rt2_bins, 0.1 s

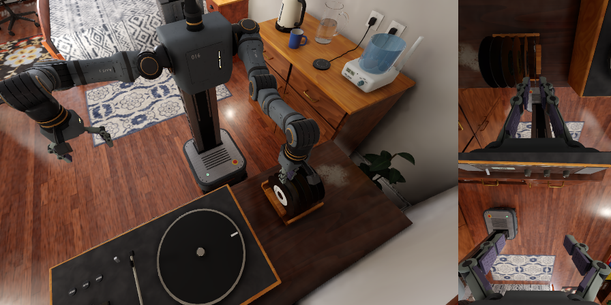R 367 -481 381, 0 0 -100, 0 -100 0, 106. L 662 49 247, 4 1 -100, 0 -100 -1, 18. Camera 861 -251 890, -50 22 -84, 45 89 -3

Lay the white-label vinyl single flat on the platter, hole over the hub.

0 128 128 128 128 128 128 0 128 128 121 128 128 128 213
